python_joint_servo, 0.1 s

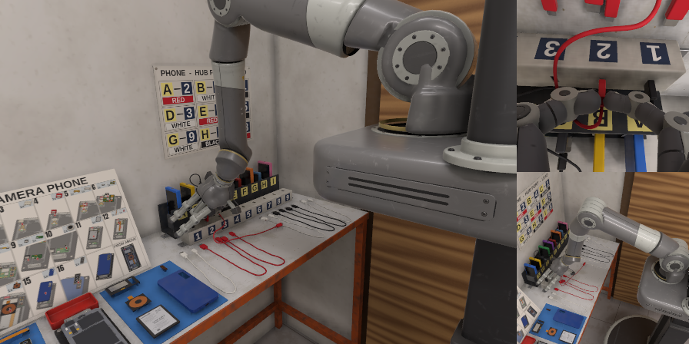R joints -8 62 -14 105 -15 -29 -53, 712 -32 847, 59 0 -81, 1 100 1, 1, tips 0 -14 157, 30 125 156, 0 10 160, -30 110 169. Torso joints 903. Base. Camera -108 535 1267, 68 -68 -27, -72 -70 -4
arm.servo_j([-0.147, 1.086, -0.244, 1.835, -0.253, -0.500, -0.931])
arm.gripper.move(0.001)
arm.move_thumb(0.000, -0.014, 0.157)
arm.move_index(0.030, 0.125, 0.156)
arm.move_middle(0.000, 0.010, 0.160)
arm.move_ring(-0.030, 0.110, 0.169)
torso.move(0.903)
base.move(0.000, 0.000, 0.000)

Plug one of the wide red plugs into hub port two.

arm.servo_j([-0.148, 1.095, -0.244, 1.827, -0.250, -0.501, -0.930])
arm.gripper.move(0.000)
arm.move_thumb(0.000, -0.002, 0.150)
arm.move_index(0.030, 0.124, 0.156)
arm.move_middle(0.000, -0.011, 0.146)
arm.move_ring(-0.030, 0.115, 0.165)
